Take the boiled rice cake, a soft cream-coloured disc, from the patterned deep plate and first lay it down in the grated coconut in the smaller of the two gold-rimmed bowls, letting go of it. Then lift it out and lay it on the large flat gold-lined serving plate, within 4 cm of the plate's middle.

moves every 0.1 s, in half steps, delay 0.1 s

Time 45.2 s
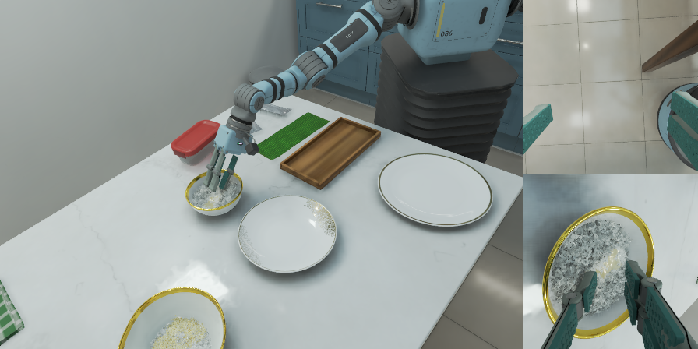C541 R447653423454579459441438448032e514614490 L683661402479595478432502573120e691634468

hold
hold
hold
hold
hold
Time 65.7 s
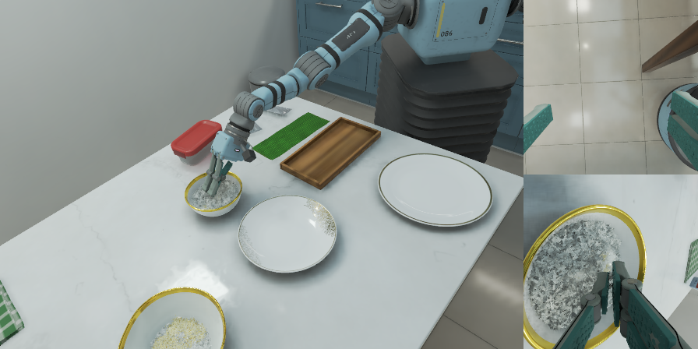C541 R443654419449573455445432452004e515613487 L683661402479595478432502573120e691634468

hold
hold
hold
hold
hold
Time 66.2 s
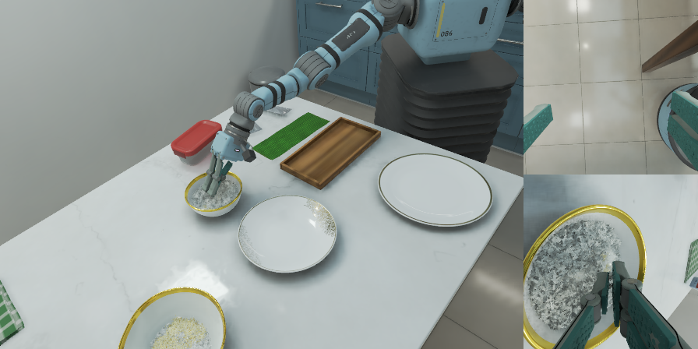C541 R443654419449573455445432452004e515613487 L683661402479595478432502573120e691634468

hold
hold
hold
R504486505497504497515
R507472506496506495526
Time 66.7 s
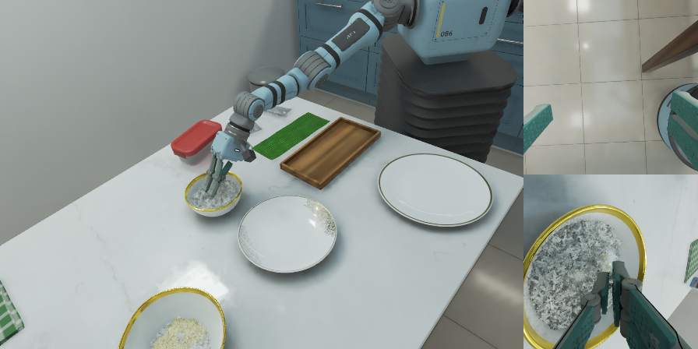C541 R443654419449573455445432452004e515613487 L683661402479595478432502573120e691634468

R509466505495508493500
R508468503492508492528
R504476500489512490500
R504484498487516486528
R503486497484520483500
